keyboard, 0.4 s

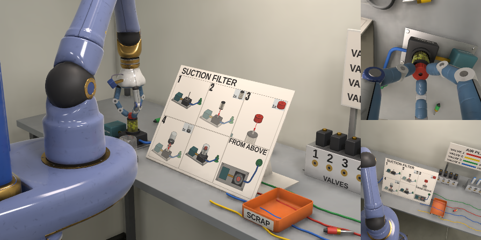R -158 521 1648, 0 100 0, -44 0 90, 20, tips 0 -18 144, 15 9 144, -15 10 144. Base. Camera 1448, 0 31 95, 100 1 0

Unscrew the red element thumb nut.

> q48 x15
